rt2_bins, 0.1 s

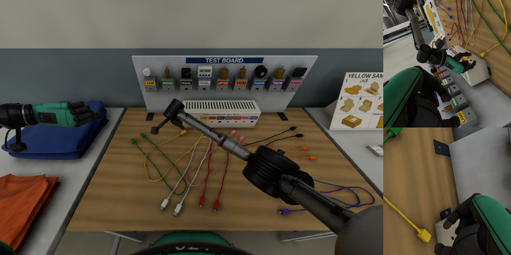R 592 57 76, 18 -39 -90, 82 57 -8, 14, tips 15 26 124, 16 67 126, 6 44 74, -10 41 66, -21 39 59. L 490 361 249, 88 -29 -38, 34 94 6, 15, tips 15 -25 124, 15 -67 125, 6 -44 74, -10 -40 66, -21 -39 60. Base. Head 0 43. Camera 108 1 570, 69 0 -73, 0 -100 0

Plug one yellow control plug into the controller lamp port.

0 128 128 120 128 128 128 217 128 128 128 128 128 128 128 128 128 128 128 128 128 128 128 128 128 128 128 128 128 215 128 128 128 128 128 128 128 128 128 128 128 128 128 128 128 128 128 128 128 128
